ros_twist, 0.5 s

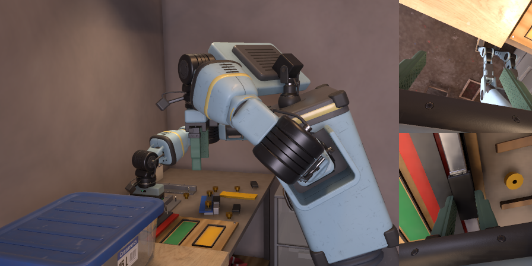R 570 -24 52, 1 0 -100, 99 -17 1, 28. L 310 368 365, 0 1 -100, 0 -100 -1, 110. Base. Camera 160 1282 589, 16 -97 -17, -99 -16 -3

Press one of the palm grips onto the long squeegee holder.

right_twist: {linear: {x: 0.000, y: 0.000, z: -0.033}, angular: {x: 0.00, y: 0.00, z: 0.00}}
right_gripper: {position: 0.000}
left_twist: {linear: {x: 0.000, y: 0.000, z: 0.000}, angular: {x: 0.00, y: 0.00, z: 0.00}}
left_gripper: {position: 0.110}
cmd_vel: {linear: {x: 0.000, y: 0.000}, angular: {z: 0.000}}
